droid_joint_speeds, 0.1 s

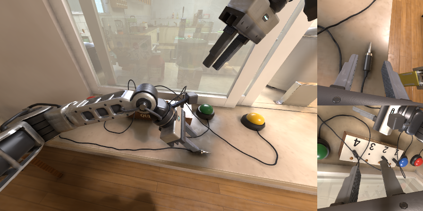R joints 114 53 -75 103 -60 95 -141, 398 -163 278, 12 39 -91, -38 87 32, 34. L joints 71 18 -76 113 -95 61 -14, 305 -125 67, -16 -68 -71, -97 23 -1, 40. Torso joints 388. Base. Head -3 40. Camera 125 -5 371, 76 -4 -64, -5 -100 0

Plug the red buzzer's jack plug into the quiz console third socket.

[0.00, 0.00, 0.00, 0.00, 0.00, 0.00, 0.00, 0.69, -0.04, 0.01, 0.01, 0.01, 0.02, -0.03, 0.04, 0.63, 0.000, 0.000, 0.000, 0.00, 0.00, 0.00]
